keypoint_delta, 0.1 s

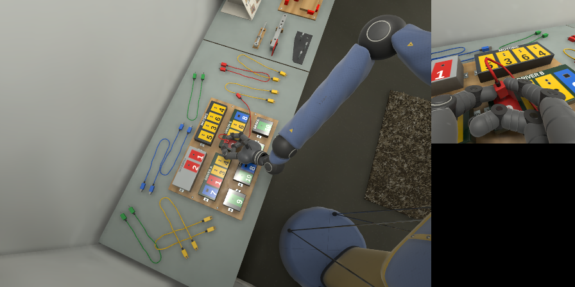R 1 1094 374, -65 53 54, 68 9 73, 0, tips 0 -21 165, 15 9 174, -15 -25 119. Base. Camera 2005, -5 95 32, 100 5 0

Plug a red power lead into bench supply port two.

R502494501t500503499i500494497m500500500 B500500500
